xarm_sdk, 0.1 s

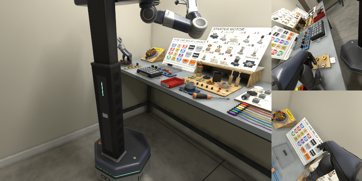R 462 -372 1237, 0 0 -100, 100 0 0, 96, tips 15 -12 123, 21 106 124, 4 106 125, -13 107 122, -28 104 102. L 390 166 904, 0 0 -100, 2 100 0, 11, tips 18 -29 106, 18 -65 108, 6 -44 74, -10 -39 65, -21 -39 59. Base. Camera -862 -655 1267, 79 46 -40, 50 -87 -1
right.set_servo_cartesian([461.6, -372.3, 1236.9, -179.9, -0.1, 90.0])
right.set_gripper_position(850)
right.move_thumb(15.0, -12.0, 123.1)
right.move_index(21.1, 105.6, 124.2)
right.move_middle(3.9, 106.3, 125.3)
right.move_ring(-12.5, 106.7, 121.6)
right.move_little(-28.1, 104.4, 102.2)
left.set_servo_cartesian([390.3, 166.4, 903.8, 179.8, 0.1, 178.6])
left.set_gripper_position(96)
left.move_thumb(17.8, -28.7, 106.2)
left.move_index(18.0, -65.4, 108.2)
left.move_middle(6.3, -43.6, 73.9)
left.move_ring(-9.8, -39.4, 64.5)
left.move_little(-21.5, -39.3, 59.0)
base.move(0.0, 0.0, 0.0)

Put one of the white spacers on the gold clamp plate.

right.set_servo_cartesian([461.8, -372.4, 1236.8, -179.9, -0.1, 90.0])
left.set_servo_cartesian([377.5, 155.9, 891.6, 179.8, 0.1, 177.6])
left.set_gripper_position(101)
left.move_thumb(17.8, -28.5, 106.9)
left.move_index(18.0, -65.9, 107.6)
left.move_middle(6.3, -43.9, 73.8)
left.move_ring(-9.8, -40.4, 65.5)
left.move_little(-21.2, -38.8, 59.7)
base.move(-0.1, 0.0, 0.0)
